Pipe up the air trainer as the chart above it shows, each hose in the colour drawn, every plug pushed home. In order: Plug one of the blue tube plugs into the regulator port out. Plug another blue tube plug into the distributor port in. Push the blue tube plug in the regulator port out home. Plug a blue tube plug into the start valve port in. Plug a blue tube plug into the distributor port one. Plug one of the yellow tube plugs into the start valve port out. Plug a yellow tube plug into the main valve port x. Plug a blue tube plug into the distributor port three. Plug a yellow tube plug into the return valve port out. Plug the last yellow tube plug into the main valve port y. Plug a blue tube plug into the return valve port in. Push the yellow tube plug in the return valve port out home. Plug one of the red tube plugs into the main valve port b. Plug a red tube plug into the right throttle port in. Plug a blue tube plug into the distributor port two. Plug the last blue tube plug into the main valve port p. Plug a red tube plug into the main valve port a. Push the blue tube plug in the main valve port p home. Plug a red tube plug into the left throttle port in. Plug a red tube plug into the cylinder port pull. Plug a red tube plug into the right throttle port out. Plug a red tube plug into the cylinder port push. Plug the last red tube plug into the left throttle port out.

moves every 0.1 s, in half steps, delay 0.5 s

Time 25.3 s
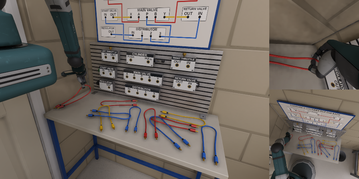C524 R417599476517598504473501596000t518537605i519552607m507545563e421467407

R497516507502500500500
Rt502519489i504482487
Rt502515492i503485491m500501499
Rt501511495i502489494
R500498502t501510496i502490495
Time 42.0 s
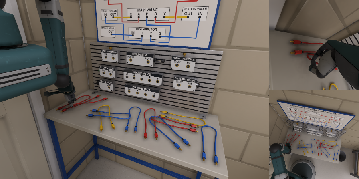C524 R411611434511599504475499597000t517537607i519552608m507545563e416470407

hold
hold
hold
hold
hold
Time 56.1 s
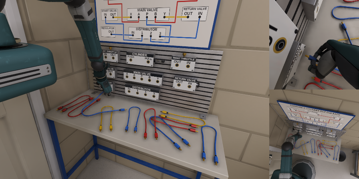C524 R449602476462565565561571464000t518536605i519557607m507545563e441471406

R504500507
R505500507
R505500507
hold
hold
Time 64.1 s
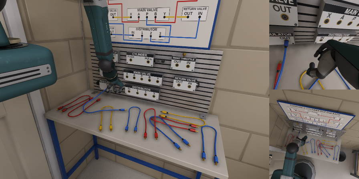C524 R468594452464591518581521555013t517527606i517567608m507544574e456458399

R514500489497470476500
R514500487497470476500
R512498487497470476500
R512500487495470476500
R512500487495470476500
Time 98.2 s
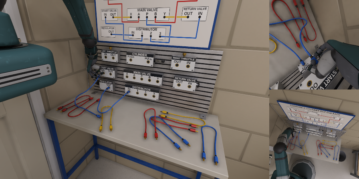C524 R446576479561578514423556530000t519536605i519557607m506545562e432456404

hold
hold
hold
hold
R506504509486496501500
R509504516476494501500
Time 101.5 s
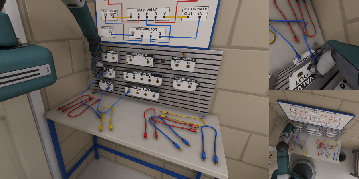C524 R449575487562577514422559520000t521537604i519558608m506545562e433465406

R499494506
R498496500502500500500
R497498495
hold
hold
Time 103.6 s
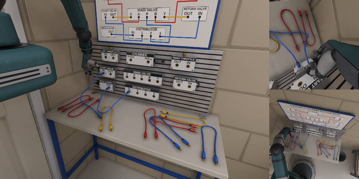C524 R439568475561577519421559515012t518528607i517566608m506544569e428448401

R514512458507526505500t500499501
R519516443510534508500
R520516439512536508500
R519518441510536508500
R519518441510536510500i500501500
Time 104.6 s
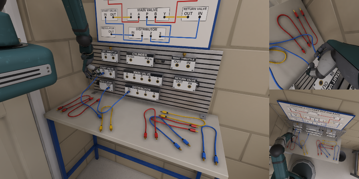C524 R443573460559580507426550544013t518527607i517567608m506543574e430442398

R521516443512536510500
R522518445512534510500
R522518445510534510500t500499500
R518518449511534512500
R516518458513534512500
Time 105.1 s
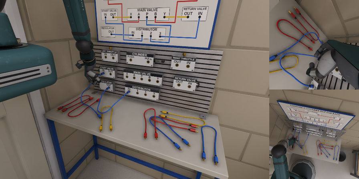C524 R448578443551586496443537573014t518527607i517568608m506543574e436439395

R512518469513534512500
R507520476511532514500
R504522481511532514500
R504520487513532516500
R504522487513532516500
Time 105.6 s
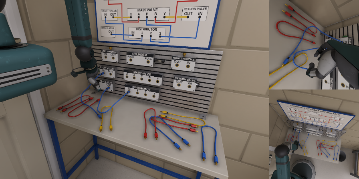C524 R452583429540591492465523591014t518526607i517568608m506543574e441440395

R502522487513532516500
R502524487514532518500
R502524487514532518500
R502534487513528516500
R502546489511526514500
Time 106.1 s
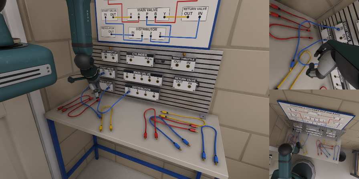C524 R453589425525597493492510599015t518526607i517568608m506543574e445446397

R501560494508518511500
R501568496
R502550498
R500522500
hold
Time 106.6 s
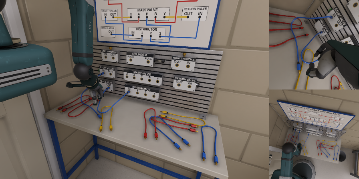C524 R453596422510599499516500599015t518526607i517568608m506543574e448454400

hold
R502520500500498498500i500501500
R502538500501496496500
R500542498
R500534498500498498500
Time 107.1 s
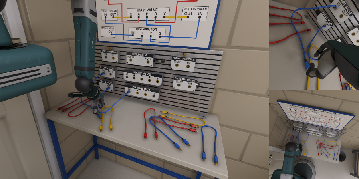C524 R453607422507600501522498598015t518526607i517568608m506543574e450468403

R500526500
R500518502
R500512500t499500499
R500510498
hold
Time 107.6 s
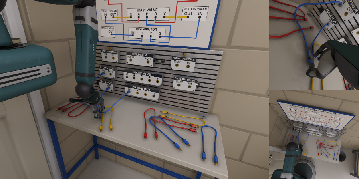C524 R453615421509600501519497598015t518526607i517569608m506543574e450476405

hold
R502506498507496495500t500498500i499504503
R504506499514494489500
R504504499511496492500i499505503
Rt501505500i500498502
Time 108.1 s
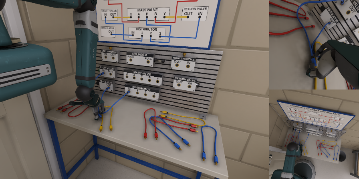C524 R453616422509600502519496598015t517526606i517567606m506543574e450478405

R502504500500500500500t500505500i500496501
hold
Rt500503500i501495500
Ri501495500
Rt500500501i500495500
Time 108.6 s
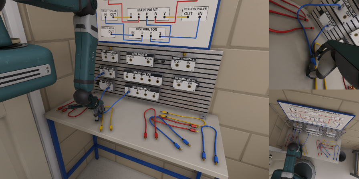C524 R454616422514598510516488598016t517524606i517569608m506543574e450481405

Rt500501499i500496498
Rt501509496i502490495m500500497
Rt501507497i502492497
R500502498i501494498m500500497
Rt500504499i500495499m500500497
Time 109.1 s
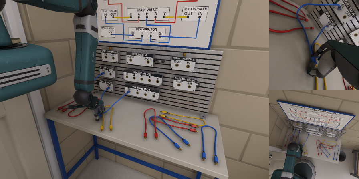C524 R454617422514598510516487598009t517529607i518564608m506543574e451481405

Rt500506498i500494498
Rt500507498i501493498
Rt501507497i502492497m500500499
Rt501505498i501494498
Rt500500501i500501499m500500502
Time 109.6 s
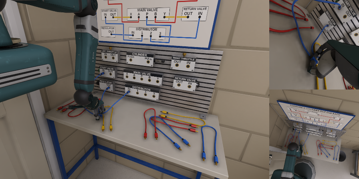C524 R454617422514598510516488598003t518533605i519559606m506543571e451481405

Rt500496501i499506501m500500505
Rt500495501i499507501m500500505
Rt500494500i499506501m500500502
Rt500497500i499505501m500500501
Rt500499500
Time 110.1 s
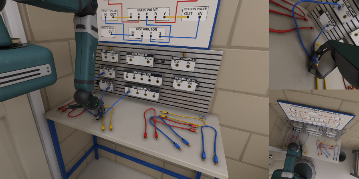C524 R454617422514598510516488598002t518534606i519559607m507543569e451481405

hold
R498500502
R498498502
R498496502i500500501
hold
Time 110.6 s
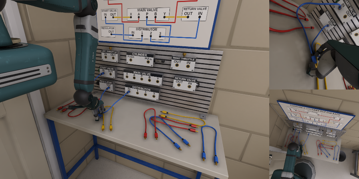C524 R454617422514599510516488598011t518528607i518566608m507543574e451482405

hold
Rt500504500i500496500
Rt500505500i501494499
Ri501494499
Rt500501500i501494500
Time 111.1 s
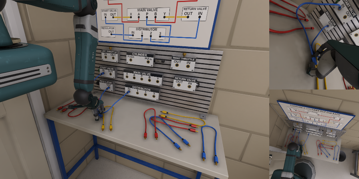C524 R453616422514599510516488598011t518528607i517567609m507543574e450481405

Rt500502498i501496498
Rt500503497i501495497m500500498
Rt500505497i500495497m500500497
Rt500505498i500495498
Rt501506498i501495498m500500497
Ri501494498m500500497
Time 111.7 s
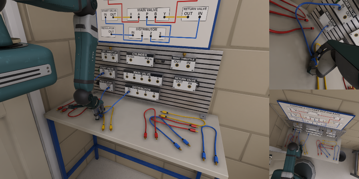C524 R453616422514599510516488598005t518532607i518560609m507543574e450481405

Rt501507497i501493497m500500497
Rt500508496m500500497
R500496500t501509496i502492497m500500497
R500476500500498498500
R500450500497494496500t501510495i502491495m500501497
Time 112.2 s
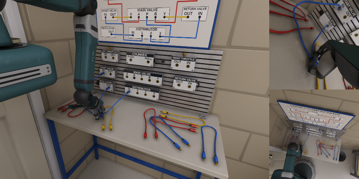C524 R453616422514599510516488598002t518533606i519558607m507543570e450481405

R500426502492488491500
R505420503489484488500
R514438507485480485500t501512494i501489494m500501499
R525464513480476482500
R532486518480474480500t501510495i501491495
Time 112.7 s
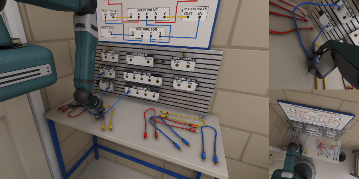C524 R453613422515598510515488598002t518534607i520557608m507543566e450476405

R536498519480474482500t501512494i502490495
R536502519480474482500t501510494i502491495m500500499
R536502517478472482500
R536502517478472484500
R536502517480472484500t501511494i501490494
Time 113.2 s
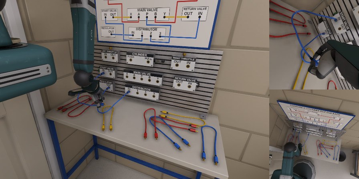C524 R457598424527596501497500600002t517534607i518557608m507545563e450458401

R538504517481472485500t501510495i501491495
R538504517481470485500
R538504517481470487500
R536504517481470487500
R538504515480468490500
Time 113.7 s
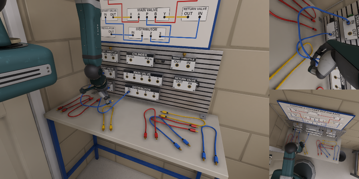C524 R467599428543590492474521594002t517534606i519557608m507545562e453456399

R538502515480468490500
R538502515482468491500
R538504515482468491500
R540504515482468493500
R540502516482468493500
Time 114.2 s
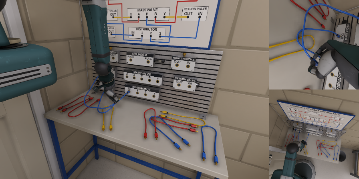C524 R477600433556582491454540579002t517534607i518557608m507545562e456458398

R540502515483466495500
R540504515483466495500
R542504516483466497500
R541502522485468497500
R540500535489476498500
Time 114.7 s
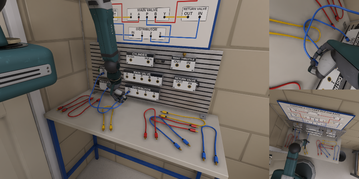C524 R488600437564577495438556555002t517534607i518557608m507545562e460461398

R535502544494486499500
R530500549
R524500546500498500500
R512500528
hold
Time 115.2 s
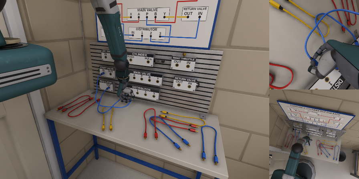C524 R498601443567574504427564525002t517534607i518557608m507545562e464467398

hold
hold
hold
hold
hold
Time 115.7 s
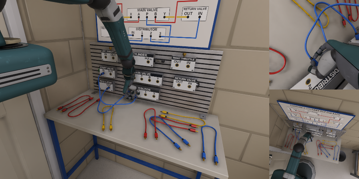C524 R504601453566575505426564521002t517534607i518557608m507545562e465474398

R505502507496496501500
R509504513494492501500
R509504515
R506502509498498500500
R504498507
R504498507
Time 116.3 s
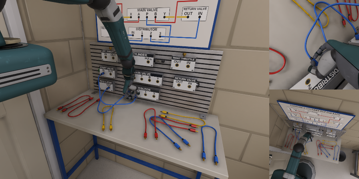C524 R504601453566575505426564520002t517534607i518557608m507545562e465475399

R504500509
R504502507
R503500505t500511494i502490494
Rt500513493i502488493
Rt500515491i503486491
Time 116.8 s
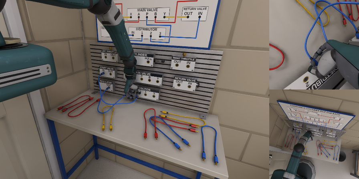C524 R505602456566575505425564517002t517534607i518557608m507545562e465478399

Rt501517490i503484490
Rt501519488i502483488
R501498506t501521487i503482487
R502496508502502500500t502521487
R500494510502504500500
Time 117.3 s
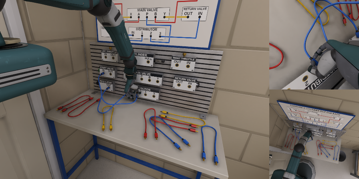C524 R506602456566575505425564517002t518534607i520557608m507545562e465479399

R498490511502502500500t502521486
R496488509
R496488509
R496486509
R496486509502498500500
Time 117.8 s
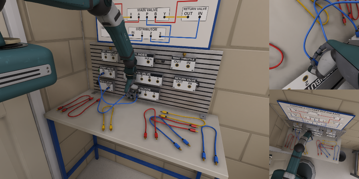C524 R506602456566575504425564518002t518534607i519557608m507545562e465479399

R496486511502496498500
R498488513504496497500
R501490514505494497500
R503492516505494497500
R505492517505496497500
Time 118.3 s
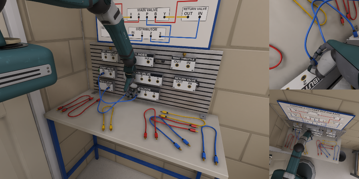C524 R505600457566575504425564518002t519534607i519557608m507545562e464477399

R506492521
R507492523
R509492525
R509492523t500522485i504480487
hold
